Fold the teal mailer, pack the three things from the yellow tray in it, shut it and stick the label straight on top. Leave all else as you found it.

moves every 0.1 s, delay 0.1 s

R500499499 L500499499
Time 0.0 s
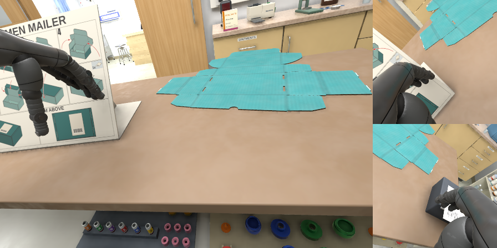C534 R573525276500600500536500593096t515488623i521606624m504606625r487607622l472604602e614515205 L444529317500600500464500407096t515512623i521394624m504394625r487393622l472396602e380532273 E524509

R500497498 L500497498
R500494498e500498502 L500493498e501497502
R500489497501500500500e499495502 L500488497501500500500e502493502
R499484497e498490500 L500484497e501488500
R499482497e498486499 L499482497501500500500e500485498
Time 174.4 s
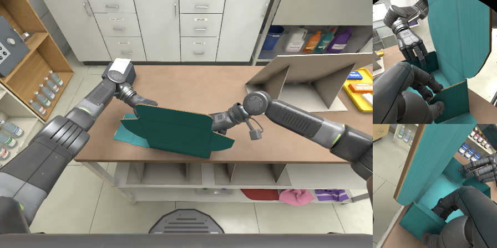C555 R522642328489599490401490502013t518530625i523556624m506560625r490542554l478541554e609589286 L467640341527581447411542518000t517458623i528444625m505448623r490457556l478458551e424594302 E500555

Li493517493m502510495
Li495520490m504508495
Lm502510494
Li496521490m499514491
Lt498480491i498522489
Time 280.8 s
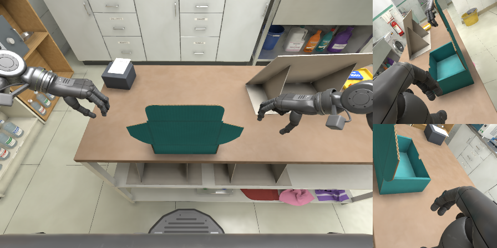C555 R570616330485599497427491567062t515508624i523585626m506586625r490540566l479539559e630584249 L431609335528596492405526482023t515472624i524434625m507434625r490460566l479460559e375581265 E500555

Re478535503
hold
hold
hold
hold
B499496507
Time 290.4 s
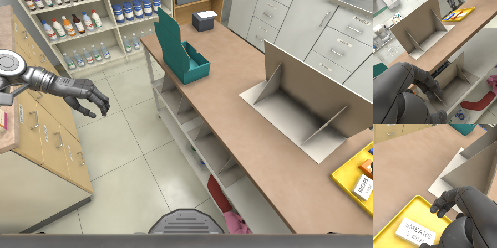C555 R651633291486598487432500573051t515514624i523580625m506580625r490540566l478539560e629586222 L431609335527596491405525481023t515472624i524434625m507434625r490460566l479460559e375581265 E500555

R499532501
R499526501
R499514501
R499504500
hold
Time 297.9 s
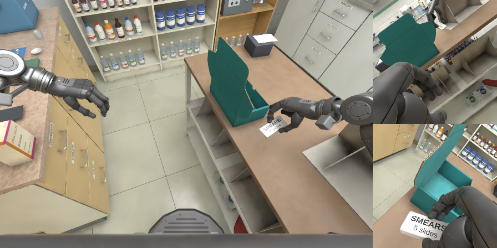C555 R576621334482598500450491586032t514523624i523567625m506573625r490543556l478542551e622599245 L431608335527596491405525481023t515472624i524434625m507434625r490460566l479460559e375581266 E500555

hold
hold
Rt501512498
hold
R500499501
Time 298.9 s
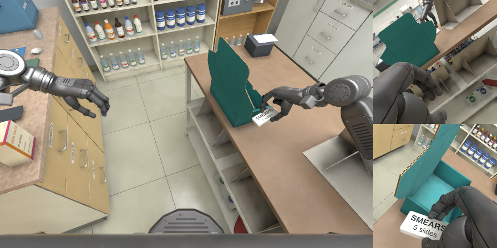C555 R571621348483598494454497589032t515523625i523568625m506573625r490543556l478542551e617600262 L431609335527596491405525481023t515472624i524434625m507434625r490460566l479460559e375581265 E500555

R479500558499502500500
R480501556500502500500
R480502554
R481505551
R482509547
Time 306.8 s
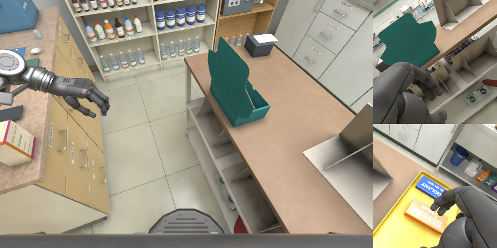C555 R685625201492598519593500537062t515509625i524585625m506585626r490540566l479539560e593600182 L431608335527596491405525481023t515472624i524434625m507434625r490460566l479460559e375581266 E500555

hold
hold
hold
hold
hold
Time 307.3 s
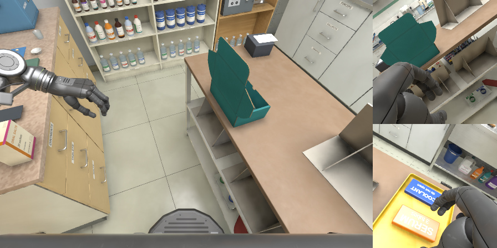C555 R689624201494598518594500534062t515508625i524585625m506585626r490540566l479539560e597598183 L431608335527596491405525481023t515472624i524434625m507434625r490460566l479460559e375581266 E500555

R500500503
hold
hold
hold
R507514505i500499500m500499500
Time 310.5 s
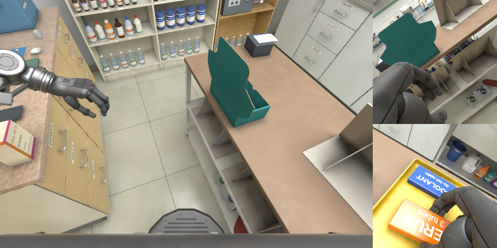C555 R697648205494598518594500535048t515514625i524577626m507577625r491540559l479540553e602603192 L431608335527596491405525481023t515472624i524434625m507434625r490460566l479460559e375581266 E500555

R500449501
R499454501
R499475502t501512498r500502499l500501499
R499493501
hold
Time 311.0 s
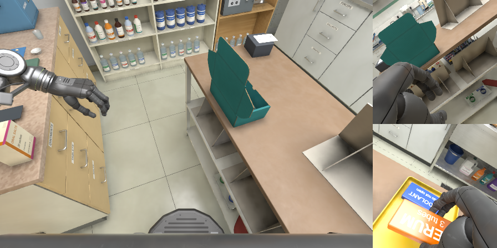C555 R697630205494598518594500534048t515514625i524577626m507577625r490541556l478541551e603597188 L431608335527596491405525481023t515472624i524434625m507434625r490460566l479460559e375581266 E500555

hold
hold
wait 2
R499498500
hold
hold
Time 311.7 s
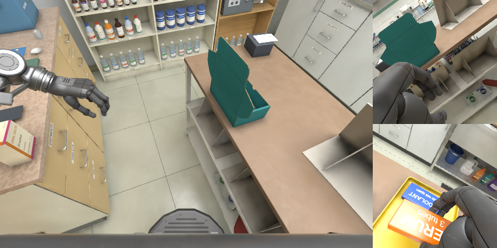C555 R697629205493598518594500534048t515514624i524577626m507577625r490542556l478542551e603597188 L431608335527596491405525481023t515472624i524434625m507434625r490460566l479460559e375581266 E500555

R499499501
hold
R495499501500499500500
R472498502500495500500e479511494
R447496501500491500500e459519487
R433496501500489500500
R431496501500488500500
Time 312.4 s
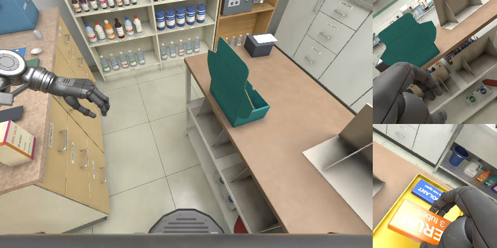C555 R686630205492598518592500540048t515514624i524577626m507577625r490542556l478542551e594602185 L431609335527596491405525481023t515472624i524434625m507434625r490460566l479460559e375581266 E500555

R432496503500488500500
R435496506500488501500
R440497513500487501500
R446498521500486501500
R453499531501486501500e471508505
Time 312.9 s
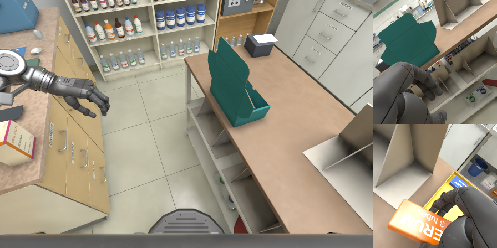C555 R653628207490598515581500558048t515514624i524577626m507577625r490542556l478542551e568607179 L431609335527596491405525481023t515472624i524434625m507434625r490460566l479460559e375581266 E500555

R459500541501485501500e482516516
R467500551500484501500e494520522
R473500559500484501500e501513515
R477500562500484501500
R477501563500484501500
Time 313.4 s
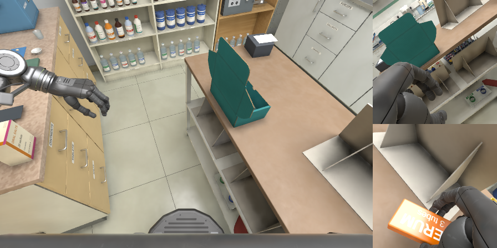C555 R633628229486598512563500578048t515514624i524577626m507577625r490542556l478542551e560614186 L431609335527596491405525481023t515472624i524434625m507434625r490460566l479460559e376581266 E500555

R478501564501483500500
R478500565501483500500e520513522
R477500565500484500500e524513525
R476499564500485500500e528508522
R476498562501485500500e536498511
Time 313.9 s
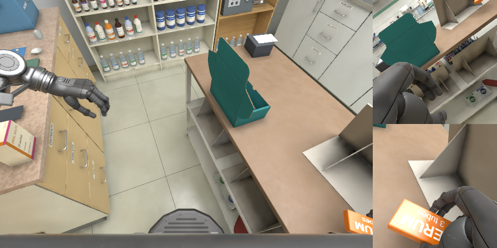C555 R620629261483598507537500593048t515514624i524577626m507577625r490542556l478542551e569620195 L431609335527596491405525481023t515472624i524434625m507434625r490460566l479460559e375581266 E500555

R474498562501484501500e540496515
R472498560500485501500e537501528
R471497561501486500500e533506541
R469496561501486500500e530506547
R468495560500485500500e527504552
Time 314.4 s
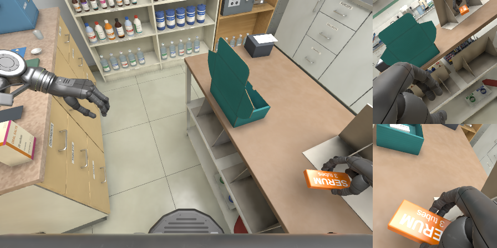C555 R605628293481598502510500599048t515514624i524577626m507577625r490542556l478542551e588621208 L431609335527596491405525481023t515472624i524434625m507434625r490460566l479460559e375581265 E500555

R467494560500485501500
R467494560501486501500
R467494560501486501500
R467494560501486500500e506495563
R467495560501486500500e498493565
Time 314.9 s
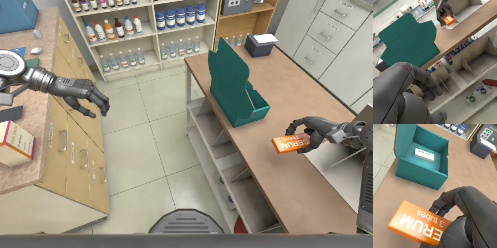C555 R588625323481598496484501599048t515514624i524577626m507577625r490542556l478542551e600620237 L431609335527596491405525481023t515472624i524434625m507434625r490460566l479460559e375581265 E500555

R467495560501486501500e492491564
R468495560501486501500e488488562
R469496559501488501500
R472498557501492501500
R475501555501495501500
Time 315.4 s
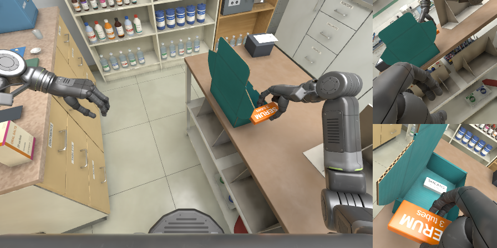C555 R571623353483598492460501592048t515514624i524577626m507577625r490542556l478542551e596614269 L431609335527596491405525481023t515472624i524434625m507434625r490460566l479460559e375581265 E500555

R479506550
R483512543
R490524527
R495536512
R499543502
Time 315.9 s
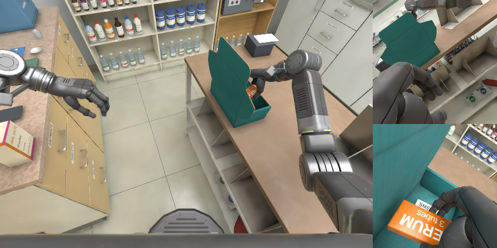C555 R562629376483598491456501590047t515514624i524577626m507577625r490542556l478542551e586607287 L431609334527596491405525481023t515472624i524434625m507434625r490460566l479460559e375580264 E500555

R500541499
R501533499
R500524499
R500511500
hold
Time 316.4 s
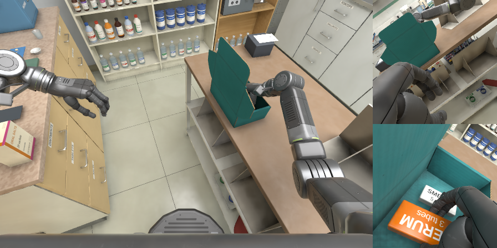C555 R561648377483598491456500590048t515514624i524577626m507577625r490542556l478542551e583611284 L431609335527596491405525481023t515472624i524434625m507434625r490460566l479460559e375580264 E500555

R501500499
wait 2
Rt500506500i499496500m500498500
Rt499500500i500499500m500499500
Rt500499500i500501500m500501500
Rt500499500i500502500m500502500
Rt500498500i500503500m500503500
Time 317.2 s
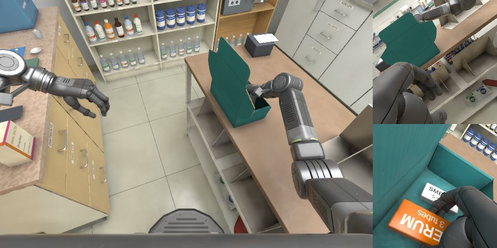C555 R561649377482598492456500590050t515513624i524577626m507578625r490542556l478542551e583611284 L431609335528596491405526481023t515472624i524434625m507434625r490460566l479460559e375581265 E500555

Rt500498500i500503500m500504500
Rt500497500i500503500m500504500
Rt500499500m500504500
Rm500503500
hold
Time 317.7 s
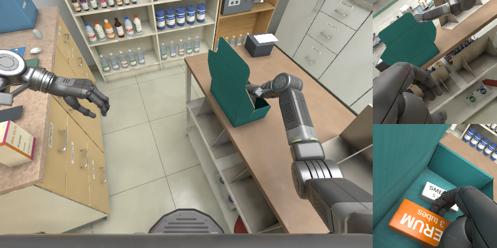C555 R561649377483598492456500590057t515510624i524582626m507582625r490542556l478542551e583611284 L431609335528596491405526481023t515472624i524434625m507434625r490460566l479460559e375581265 E500555

Rm500502501
hold
hold
R501481499
R501462499
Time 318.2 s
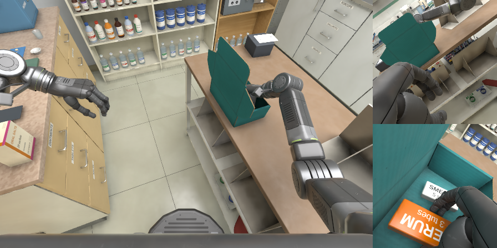C555 R561648377483598491456500590057t515510624i524582626m507584626r490542556l478542551e583611284 L431609335527596491405526481023t515472624i524434625m507434625r490460566l479460559e375580265 E500555

R501452499i500501500m500499500r500498502l500499501
R502456494500501500500r500498506l500498505
R509465483500503500500t500501500l500499504
R516475471500505500500l500500504e513509481
R524488455500508500500r500500502l501499504e517517464
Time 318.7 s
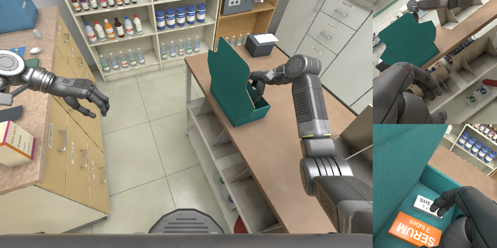C555 R563628372483598493459500591057t515510624i524582626m507583626r490540561l478540555e588609284 L431609334528596491405526481023t515472624i524434625m507434625r490460566l479460559e375580264 E500555

R530497445499511500500t501500500r500500502e520520451
R533501439499512501500r500500502l501499503e521518443
R532502439499511501500t500499500i500501499m500501499r500500502e518515441
R531502440500511500500r500500502e514512440
R532502439499512500500m500501500r500500502e510509438
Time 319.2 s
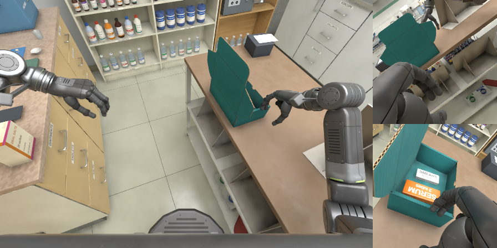C555 R578627345481598496477500597058t515510624i524583625m507583625r490540565l479539559e597618260 L431609335528596491405526481023t515472624i524434625m507434625r490460566l479460559e375581265 E500555

R532502439499512500500e505506437
R532502439499511500500t500499500i500501500e499503437
R532503440499511500500e493501438
R533503440499511500500m500501500e487499439
R532503440499512500500e481497442
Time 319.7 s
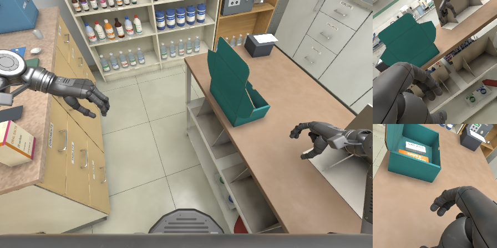C555 R595627314481598500498500600060t515509624i524584625m507584625r490540566l479539559e598621228 L431609335528596491405526481023t515472624i524434625m507434625r490460566l479460559e375581265 E500555

R532502440500512500500t500499500i500501501e477495445
R531502440500512500500e473493448
R530502440499512500500t500499500e470491453
R529502438499513500500
R529501438499514500500t500499500i499501500m500501500
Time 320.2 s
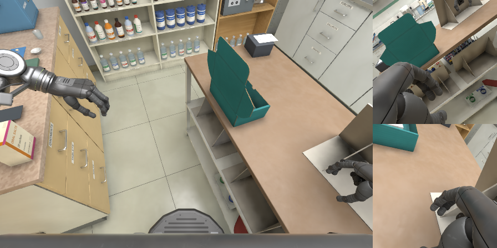C555 R611628283482598504520499598061t515509624i524585626m507585625r490540566l479539559e585618200 L431608335528596491405526481023t515472624i524434625m507434625r490460566l479460559e375581265 E500555

R527501438499515500500
R525500438499516501500t500499500m500501500
R524500438500516500500t500499500e466488477
R524499438500516500500t500498500i500501500m500501500e469489482
R523499437499516500500t500499500e474488484
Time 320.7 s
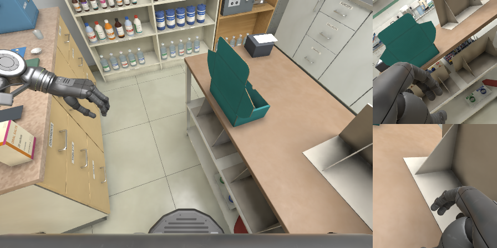C555 R624628250483598510546499589063t515508624i523586626m507586625r490540566l479539559e568611183 L431609335528596491405526481023t515472624i524434625m507434625r490460566l479460559e375581266 E500555

R524499438499516500500t500499500m500501500e481494492
R525499440499516500500e489510510
R526499444499515500500t500499500i500501500m499501500e500515516
R531500452499514500500e510506508
R537499461499514500500t500499500m500501500e519497498
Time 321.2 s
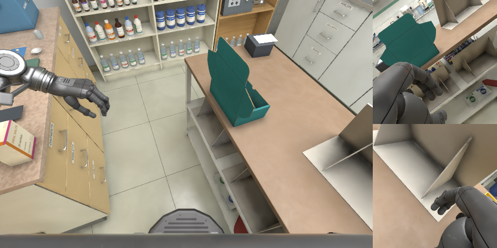C555 R637627219487598514569499572066t515506624i523587626m506587625r490540566l479539559e560611182 L431609335528596491405526481023t515472624i524434625m507434625r490460566l479460559e375581266 E500555

R545498472500513500500
R550498483500512500500t500499500i500501500m500501500
R558497494499511500500
R562497503499510500500t500499500m500501500
R566497509499509500500
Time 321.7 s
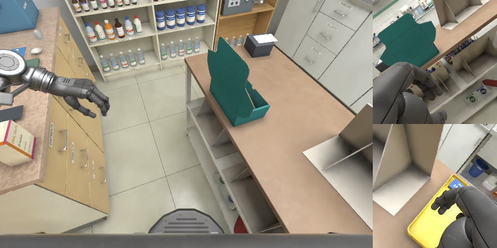C555 R662626208489598517583500555068t515506624i523588626m506588625r490540566l479539559e575608182 L431609335528596491405526481023t515472624i524434625m507434625r490460566l479460559e375581266 E500555

R567497511499509500500
R567497512499509499500
R567496512499510499500t500499500i500501499m500501500
R567496512499510499500
R563496511499509499500i500501500
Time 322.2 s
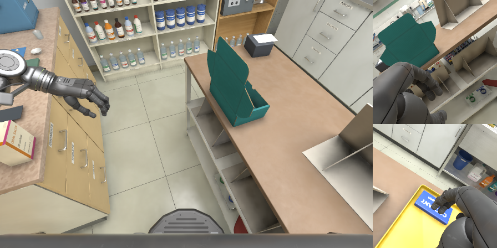C555 R697625212491598518591501541069t515505624i523589625m506589625r490540566l479539559e602599189 L431608335527596491405525481023t515472624i524434625m507434625r490460566l479460559e375581266 E500555

R540497508
hold
R501498502
hold
hold
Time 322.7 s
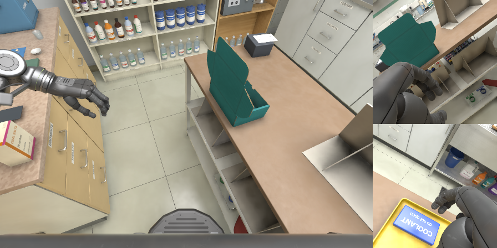C555 R710625214493598518594500535070t515505624i523589626m506589625r490540566l479539559e616590196 L431608335527596491405525481023t515472624i524434625m507434625r490460566l479460559e375581266 E500555

hold
hold
R500499502
R500499502
hold
